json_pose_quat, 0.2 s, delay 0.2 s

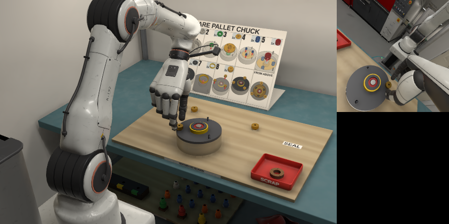R 522 25 101, 1 1 -100, -99 -14 -1, 22, tips 21 36 177, 22 97 178, 9 62 104, -14 57 93, -31 56 83. Base. Camera -450 -595 776, 72 49 -49, 53 -85 -6
{"arm": {"position": [0.522, 0.025, 0.101], "rotation": [0.005, -0.754, 0.656, -0.001], "gripper": 0.022, "thumb": [0.021, 0.036, 0.177], "index": [0.022, 0.097, 0.178], "middle": [0.009, 0.062, 0.104], "ring": [-0.014, 0.057, 0.093], "little": [-0.031, 0.056, 0.083]}, "base": [0.000, 0.000, 0.000]}

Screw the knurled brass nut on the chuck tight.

{"arm": {"position": [0.520, 0.023, 0.102], "rotation": [-0.002, -0.959, 0.284, -0.002], "middle": [0.009, 0.062, 0.105], "little": [-0.030, 0.056, 0.084]}}
